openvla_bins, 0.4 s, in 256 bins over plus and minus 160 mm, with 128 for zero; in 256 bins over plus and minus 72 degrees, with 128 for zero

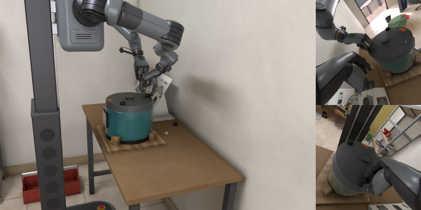R -50 -61 1527, -4 94 33, -100 -5 1, 18, tips 16 29 123, 25 63 124, 6 64 124, -13 41 58. L -105 -153 1675, -5 94 32, -52 -30 80, 29, tips 17 -24 123, 26 -70 125, 6 -69 124, -13 -40 67. Base. Camera 682, 5 -94 -33

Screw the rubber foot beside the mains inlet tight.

127 128 129 124 198 152 7 128 131 127 128 127 128 128 127 127 128 129 127 128 128 128 128 128 128 78 128 128 128 128 128 128 128 128 128 128 128 128 128 128 128
